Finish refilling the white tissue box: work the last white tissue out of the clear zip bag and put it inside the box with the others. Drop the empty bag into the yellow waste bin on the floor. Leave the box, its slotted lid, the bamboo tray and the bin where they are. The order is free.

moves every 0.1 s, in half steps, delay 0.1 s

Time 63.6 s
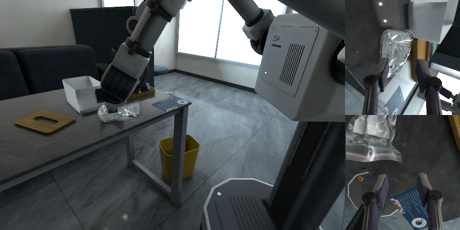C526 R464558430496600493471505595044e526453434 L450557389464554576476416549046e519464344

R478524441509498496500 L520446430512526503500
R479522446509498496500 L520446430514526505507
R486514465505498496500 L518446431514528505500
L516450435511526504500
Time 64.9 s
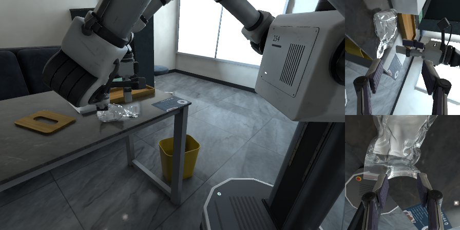C526 R459563418500600500469500595045e522461425 L455541368484542589492409541060e519461320

hold
L501498502
hold
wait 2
R502500499500492500497
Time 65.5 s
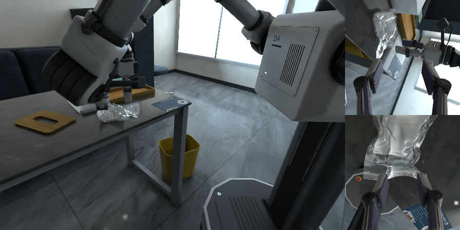C526 R459563418500600500469500595045e522461425 L455541368484542589492409541060e519461321

R504504495500458500500
R504510489500418500496
R504514485500396500500
R504514485501392502497
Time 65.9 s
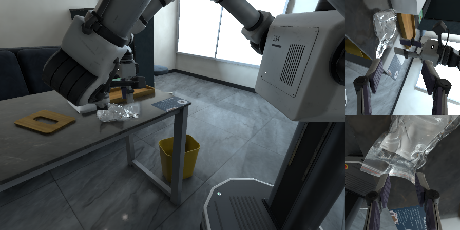C526 R459564416501600500429500571039e522462424 L455541368484542589492409541060e519461321

R502514486498390501500
R503514488498390501500
R503514488498392501500
R505518486500396500500
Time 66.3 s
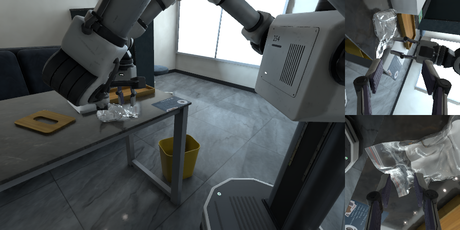C526 R459567414500600500401500512035e521464422 L455541368484542589492409541060e519461321

R504530489500432500500
R502544496500472500497
R501546502
R502542503
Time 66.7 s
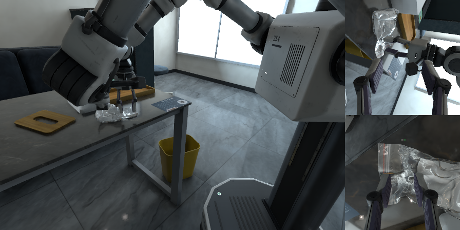C526 R459576412501600500404501473033e519470421 L455541368484542589492409541060e519461321

R504532502
R503524500
hold
R501504502
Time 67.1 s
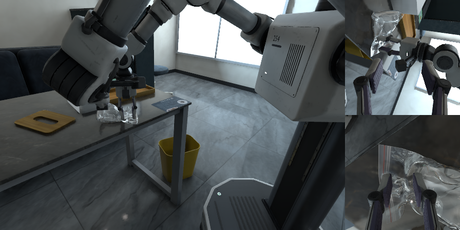C526 R459581412500600500404500473033e517473421 L455541368484542589492409541060e519461321

hold
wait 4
R503502500500500500491
hold
hold
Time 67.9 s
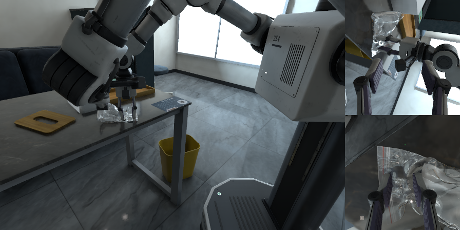C526 R459580412500600500404500473024e517473421 L455541368484542589492409541060e519461321

hold
R504502502500500500494
hold
hold
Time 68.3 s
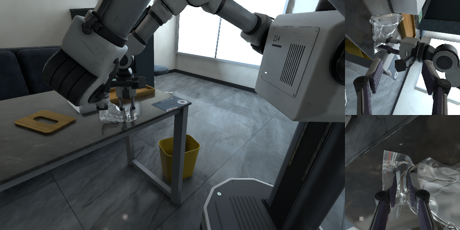C526 R459580412500600500404500473018e517473421 L455541368484542589492409541060e519461321

hold
R501502502498500501492
hold
R503502500500500500500
hold
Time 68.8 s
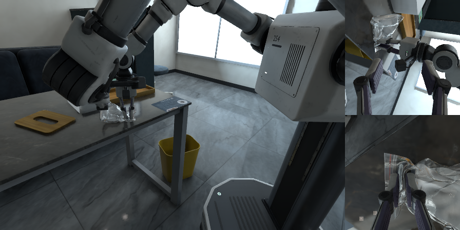C526 R459581412500600500404500473010e517473421 L455541368484542589492409541060e519461321

hold
R501500502500500500497
hold
hold
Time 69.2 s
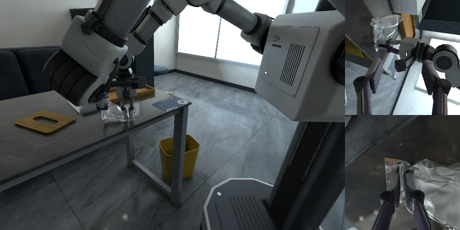C526 R459581412500600500404500473004e517473421 L455541368484542589492409541060e519461321

R503500500500500500495
hold
hold
hold
